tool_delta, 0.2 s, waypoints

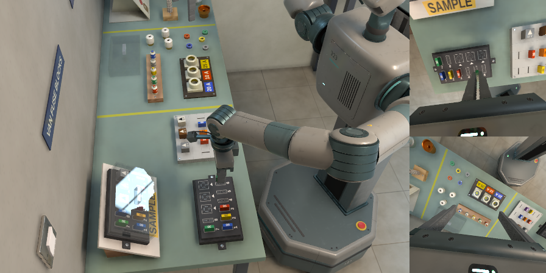R -83 875 1327, 0 100 0, 46 0 -89, 128. L 44 1069 716, 0 100 0, -11 0 99, 8. Camera 1174, 0 77 63, 100 1 0

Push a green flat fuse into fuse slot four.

R500500500500500500500 L497463521501500500492
